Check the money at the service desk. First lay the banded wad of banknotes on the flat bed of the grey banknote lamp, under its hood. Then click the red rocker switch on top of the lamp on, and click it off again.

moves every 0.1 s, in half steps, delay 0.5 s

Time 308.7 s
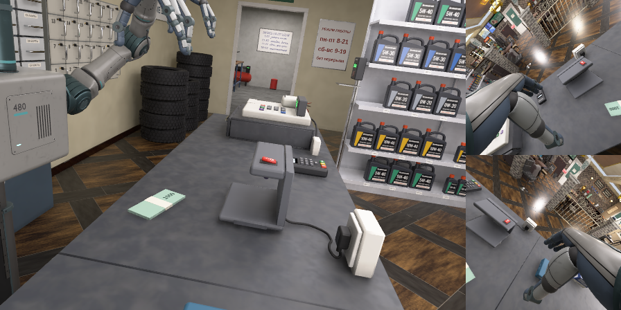C519 R467502390500600500599500489093t515490622i521603619m504605623r487605619l472601598e377498355 L469493493501600500400501510093t515510622i521397619m504395623r487394619l472398598e413507548

hold
Rm500499500
Ri498500500m500485501r500493502l500498501
Ri496500500m500461494r500464501l501481507
Ri495500500m501442477r501442485l504457503
Rm502449466r503439464l509440482
Rm502470470r504461462l509452467
Rr503484472l507474470
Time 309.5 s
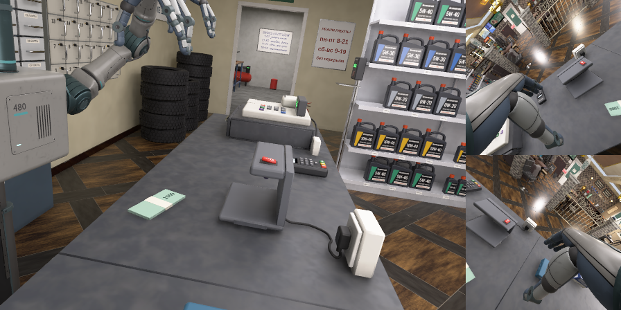C519 R467502390500600500599500490093t515490622i521603619m504604623r487605620l472601598e377498355 L469493493501600500401501510093t515510622i521397619m504395623r487394619l472398598e413507548

Rm501497493r501497489l503492483
Rt500501500i500499500r500499495l502498495
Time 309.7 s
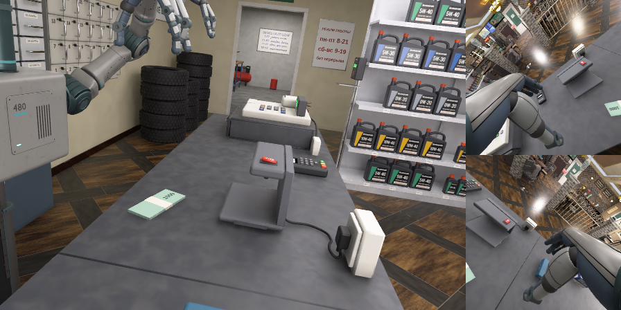C519 R467502390500600500599500490080t515490622i518603619m504567617r487571621l473582605e377498355 L469493493501600500401501510093t515510622i521397619m504395623r487394619l472398598e413507548

R498514512502502500500t500505500i499496501r500499497l501499498
R498534528504504501500t500505500
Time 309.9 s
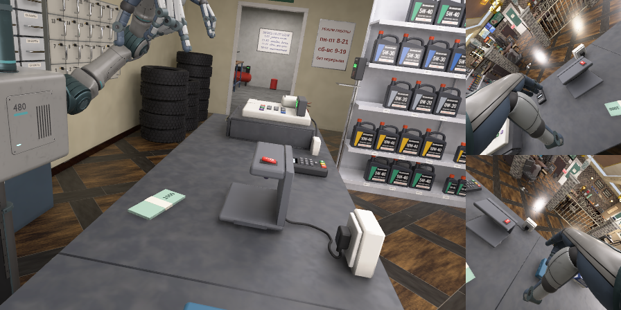C519 R467502390500600500599500489068t515490622i516603619m505542598r490540599l477547596e377498355 L469493493501600500401501510093t515510622i521397619m504395623r487394619l472398598e413507548

R497554546504508499500t500505500l500500499
R497572562506510499500t500505500
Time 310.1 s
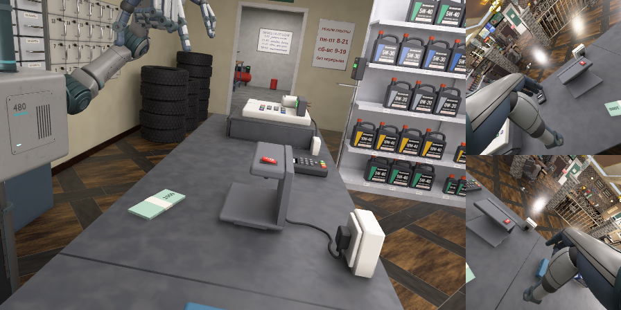C519 R467502390500600500599500489065t515490622i516603619m506537588r491532582l481534574e377498355 L469493493501600500401501510093t515510622i521397619m504395623r487394619l472398598e413507548

R494582568508512499500r500500499e503504496
R494586568508512501500t500501500i501502499e508504499
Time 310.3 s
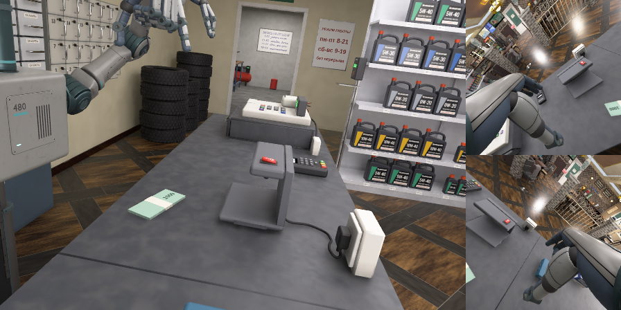C519 R467502390500600501599500489064t515491622i516602619m506537587r491532580l482532572e377498355 L469493493501600500401501510093t515510622i521397619m504395623r487394619l472398598e413507548

R494588566508512501500t500513501i500490503m500499498r500499497l501500499e511500506
R497588564508512499500t500501500i500499501m499500500r500500499l501500501e515496510
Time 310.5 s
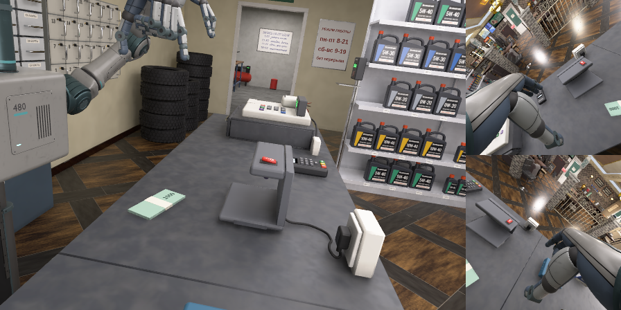C519 R467509396501600502599500486058t515495622i515600620m507537587r491531579l482532571e377499354 L469493493501600500401501510093t515510622i521397619m504395623r487394619l472398598e413507548

R495588564508512499500i500501500m500500501e516496514
R495590562508510499500t500502500i500496501m500500501l500500501e521494519
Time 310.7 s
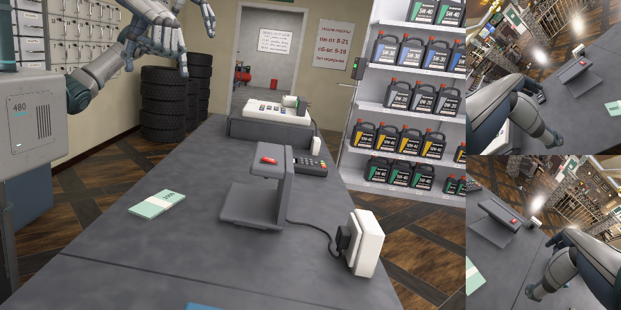C519 R467518403501600505598500482055t515498622i515599620m507537587r491531579l482532570e377499354 L469493493501600500401501510093t515510622i521397619m504395623r487394619l472398598e413507548

R496592558510510499500t500497499i500498500e525494522
R496592554510512501500e528494526
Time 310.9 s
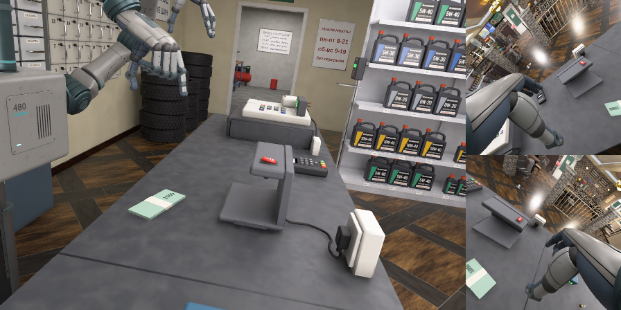C519 R466525409501600507598501478055t515499622i515600619m507537587r491531579l482532570e377499354 L469493493501600500401501510093t515510622i521397619m504395623r487394619l472398598e413507548

R494598552508512501500e534496531
R495598548508512499500t500498500e537498536
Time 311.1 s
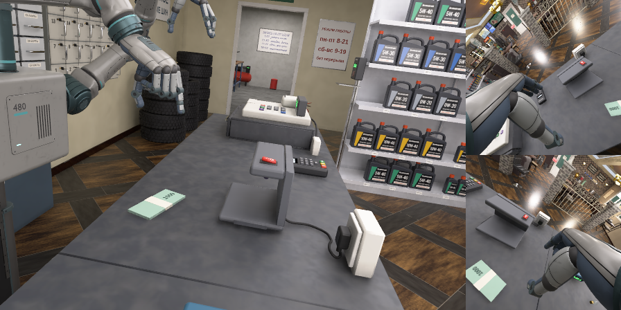C519 R466537418502599511596501473050t515502622i515597620m506536586r491531578l482532570e380498356 L469493493501600500401501510093t515510622i521397619m504395623r487394619l472398598e413507548

R496600544508512499500e539500536
R497600536508512499500e543504537
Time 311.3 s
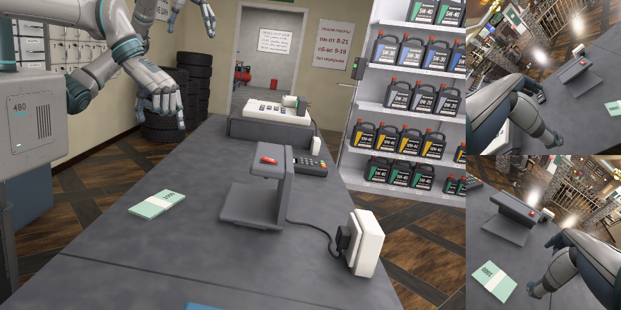C519 R466547424503599514595502469047t515503622i515594621m506536587r491532578l482532570e382498359 L469493493501600500401501510093t515510622i521397619m504395623r487394619l472398598e413507548

R496596526506508499500e542510532
R498584514504504499500e537514526
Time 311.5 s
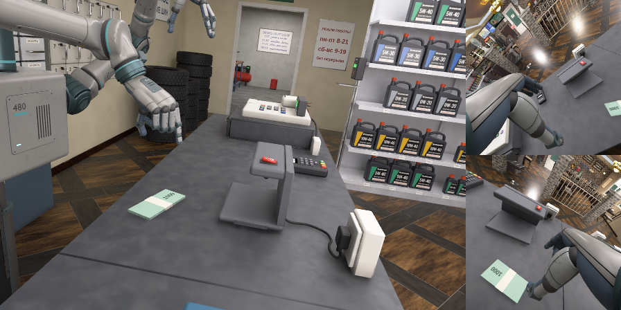C519 R465557430503599517593503465051t515500622i515595621m506536587r491532578l482532570e386497362 L469493493501600500401501510093t515510622i521397619m504395623r487394619l472398598e413507548

R499560506e526512518
R499530504e515506508
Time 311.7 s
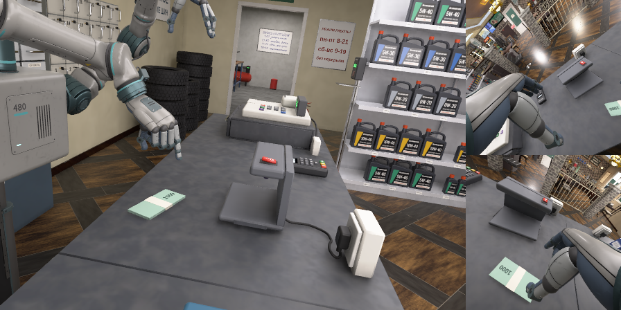C519 R465566434504598519592504461051t515499622i515595621m506536587r491532578l482532570e388497364 L469493493501600500401501510093t515510622i521397619m504395623r487394619l472398598e413507548

R498510502
hold
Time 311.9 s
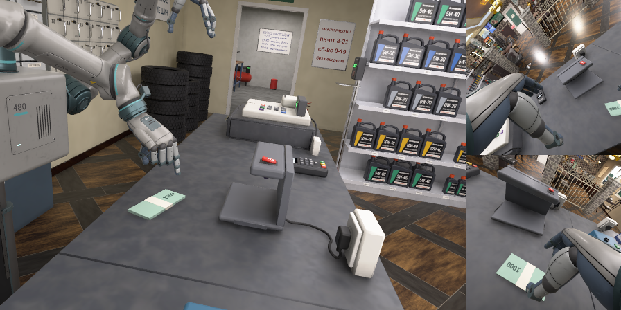C519 R465577438505598521590505458051t515499622i515595621m506536587r491532578l482532570e393497369 L469493493501600500401501510093t515510622i521397619m504395623r487394619l472398598e413507548

hold
hold
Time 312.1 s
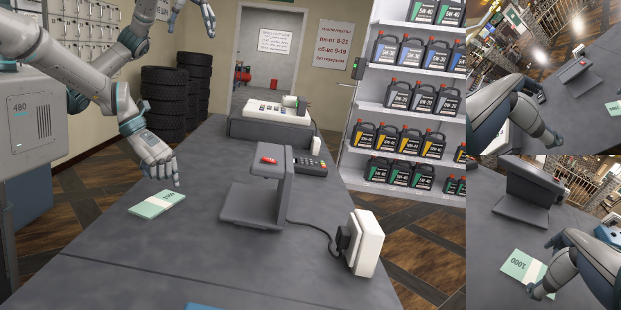C519 R464585439505597523590505457051t515499622i515595621m506536587r491532578l482532570e397499372 L469493493501600500401501510093t515510622i521397619m504395623r487394619l472398598e413507548

R500504498
R496524497
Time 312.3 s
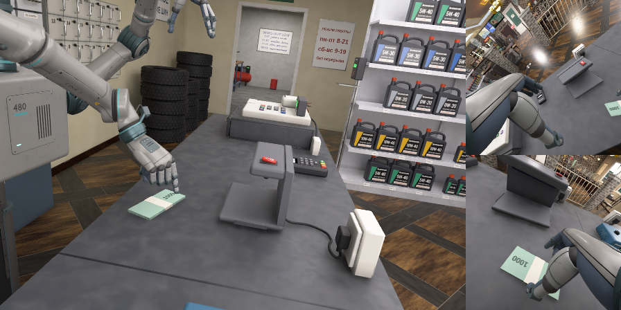C519 R464588439505597523590505457051t515499622i515595621m506536587r491532578l482532570e399500373 L469493493501600500401501510093t515510622i521397619m504395623r487394619l472398598e414507548

R493546495
R495548495
R498540500
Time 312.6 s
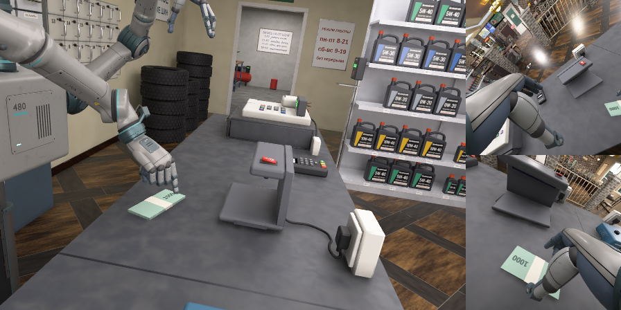C519 R464588439505597523590505457051t515499622i515595621m506536587r491532578l482532570e399500373 L469493493501600500401501510093t515510622i521397619m504395623r487394619l472398598e414507548

R498528500e514514504
R498518500
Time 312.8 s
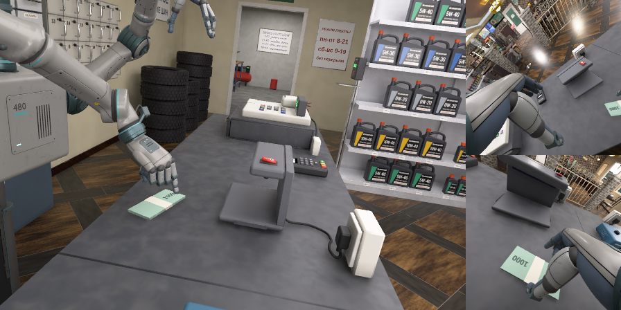C519 R464589439506597523590505457051t515499622i515595621m506536587r491532578l482532570e400500373 L469493493501600500401501510093t515510622i521397619m504395623r487394619l472398598e414507548

R500508500
hold
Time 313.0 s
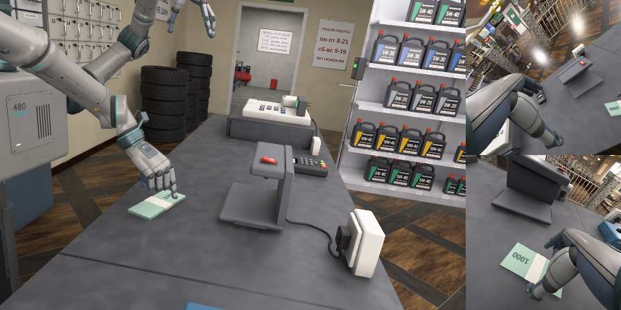C519 R463594438505597523590505457051t515499622i515595621m506536587r491532578l482532570e402501374 L469493493501600500401501510093t515510622i521397619m504395623r487394619l472398598e414507548

hold
hold
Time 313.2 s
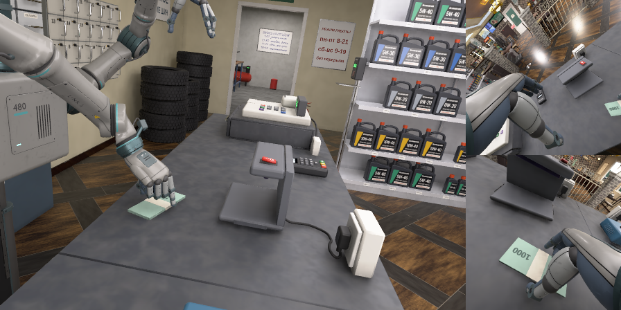C519 R463598438505597523590505457051t515499622i515595621m506536587r491532578l482532570e403503375 L469493493501600500401501510093t515510622i521397619m504395623r487394619l472398598e413507548

R500502500t500505500i500495501
R500500500
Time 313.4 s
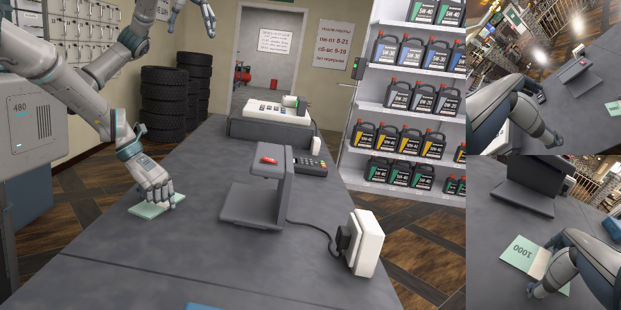C519 R463599438506597523590505457052t515499622i515595621m506536587r491532578l482532570e404503374 L469493493501600500400501510093t515510622i521397619m504395623r487394619l472398598e413507548

Rt500505500
Rt500504500
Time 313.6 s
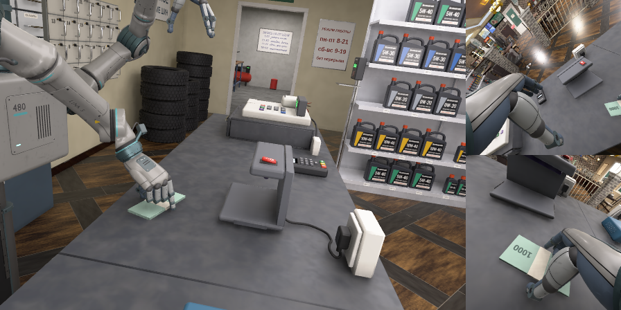C519 R463599438506597523590505457052t515499622i515595621m506536587r491532578l482532570e404503375 L469493493501600500401501510093t515510622i521397619m504395623r487394619l472398598e413507548

Rt500504500
Ri500502499
Rt500503500
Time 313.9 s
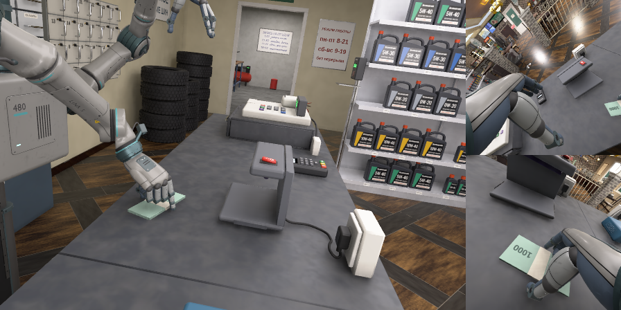C519 R463599438506597523590505457048t515502622i515594621m506536587r491532578l482532570e404503375 L469493493501600500401501510093t515510622i521397619m504395623r487394619l472398598e413507548

Ri500503499
Rt500502500i500507498
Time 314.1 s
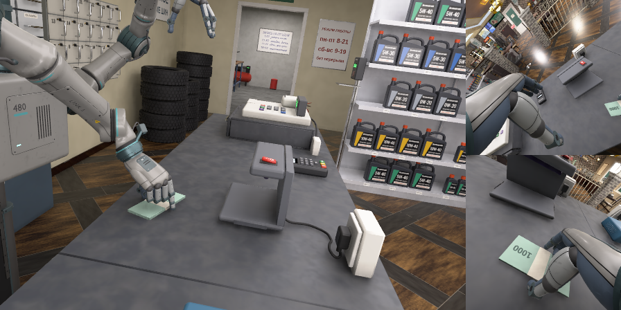C519 R463599438506597523590505457045t515505622i515593621m506536587r491532578l482532570e404503375 L469493493501600500401501510093t515510622i521397619m504395623r487394619l472398598e413507548

Rt500499500
Rt500504500i500499500m500500499r500499498l501500499
Rt500511500i500491503m500498496r500499496l502500497
